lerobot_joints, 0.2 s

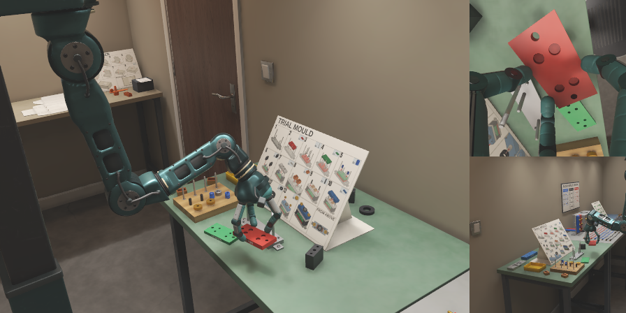R joints 11 2 110 -28 -79 -143, 422 -128 103, 0 -6 -100, -62 78 -5, 55, tips 0 -29 149, 44 25 152, -24 14 149. Torso joints 831. Base. Camera -147 -954 746, 49 78 -39, 83 -55 -7
{"j1.pos": 11.1, "j2.pos": 2.1, "j3.pos": 109.6, "j4.pos": -28.0, "j5.pos": -79.0, "j6.pos": -142.9, "grip.pos": 38, "thumb_x.pos": 0.0, "thumb_y.pos": -29.0, "thumb_z.pos": 149.3, "index_x.pos": 44.2, "index_y.pos": 25.5, "index_z.pos": 152.3, "middle_x.pos": -24.3, "middle_y.pos": 14.1, "middle_z.pos": 149.3, "t1.pos": 830.6, "forward.pos": 0.0, "left.pos": 0.0, "turn_left.pos": 0.0}

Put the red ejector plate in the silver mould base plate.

{"j1.pos": 4.7, "j2.pos": 7.3, "j3.pos": 109.2, "j4.pos": -32.6, "j5.pos": -87.3, "j6.pos": -137.2, "grip.pos": 27, "thumb_x.pos": 0.0, "thumb_y.pos": -22.3, "thumb_z.pos": 146.9, "index_x.pos": 12.9, "index_y.pos": 7.2, "index_z.pos": 143.3, "middle_x.pos": -9.5, "middle_y.pos": 5.7, "middle_z.pos": 142.4, "t1.pos": 830.6, "forward.pos": 0.0, "left.pos": 0.0, "turn_left.pos": 0.0}
